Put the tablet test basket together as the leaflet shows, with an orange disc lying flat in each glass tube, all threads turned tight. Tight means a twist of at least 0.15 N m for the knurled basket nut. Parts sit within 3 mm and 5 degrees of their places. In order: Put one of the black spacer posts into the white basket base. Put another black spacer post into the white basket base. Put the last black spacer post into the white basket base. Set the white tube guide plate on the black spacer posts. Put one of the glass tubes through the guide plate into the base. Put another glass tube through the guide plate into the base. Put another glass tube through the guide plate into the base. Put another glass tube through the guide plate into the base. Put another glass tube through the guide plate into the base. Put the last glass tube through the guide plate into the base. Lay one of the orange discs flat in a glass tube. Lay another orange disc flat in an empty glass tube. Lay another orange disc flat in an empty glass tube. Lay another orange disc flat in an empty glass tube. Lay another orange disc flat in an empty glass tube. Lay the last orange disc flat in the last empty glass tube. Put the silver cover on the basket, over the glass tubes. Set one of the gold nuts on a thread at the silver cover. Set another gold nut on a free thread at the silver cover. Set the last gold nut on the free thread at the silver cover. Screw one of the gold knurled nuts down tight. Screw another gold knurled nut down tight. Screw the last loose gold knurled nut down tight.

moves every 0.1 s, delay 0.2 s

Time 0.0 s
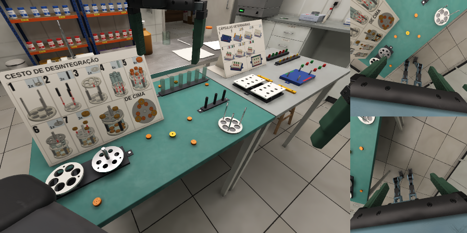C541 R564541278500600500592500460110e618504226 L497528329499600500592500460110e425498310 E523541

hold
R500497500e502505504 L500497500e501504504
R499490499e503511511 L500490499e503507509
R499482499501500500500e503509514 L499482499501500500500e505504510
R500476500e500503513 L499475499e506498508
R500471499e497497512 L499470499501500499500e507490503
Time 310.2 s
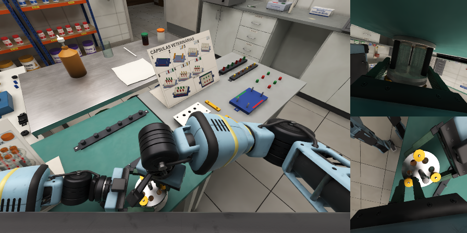C547 R492617290500600500411500545021e566578302 L485626288597526502498500600094e368573264 E500547

R500499499500532501500
R500498500500512500500
hold
hold
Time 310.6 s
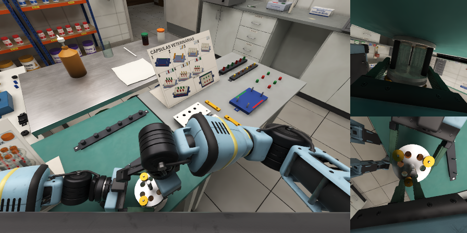C547 R492617290500600500450500587021e566581300 L485626288597526502498500600094e368573264 E500547

hold
hold
hold
R500497500
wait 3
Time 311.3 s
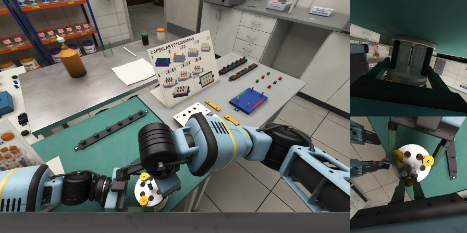C547 R492617290501600500451500587021e566581300 L485626288597525502498500600094e368573264 E500547

R499498499500488501510e503483508
R499498499500474501508
R500498500500461500500
R501501500499451500500
R501500501500446500500
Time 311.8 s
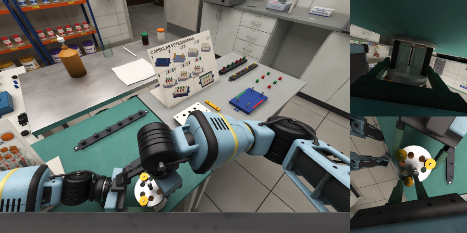C547 R492616290500600501435499576029e566576303 L485626288597526503497500600094e368573264 E500547

R501500500500445500500
R500500500500445500500
R500500500500446500500
R500500500500445500500
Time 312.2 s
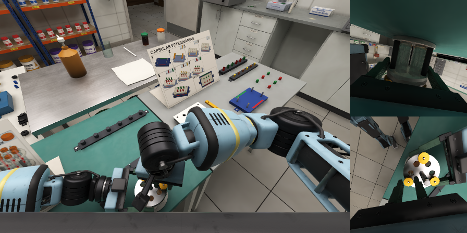C547 R492616290500600500400500507029e567570305 L485626288597526502498500600094e368573264 E500547

R500500500500445500500
R500500500500446500500
R500500500500445501500
R500500500500445501500
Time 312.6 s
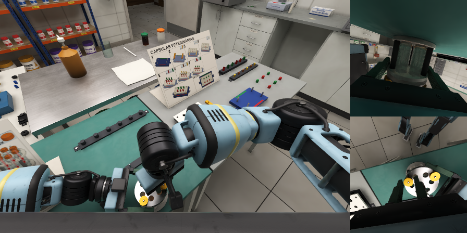C547 R492616290500600500428500431029e567565306 L485626288597526502498500600094e368573264 E500547

R500500500500445500500
R500500500500446500500
R500500501500446500500
R500500500500445500500
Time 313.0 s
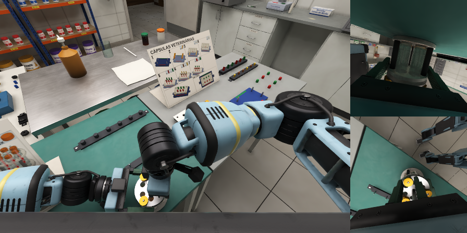C547 R492616290500600500503500400029e567561307 L485626288597526502498500600094e368573264 E500547

R500499500500445500500
R500500500500445500500
R500500500500445501500
R500500500500445501500
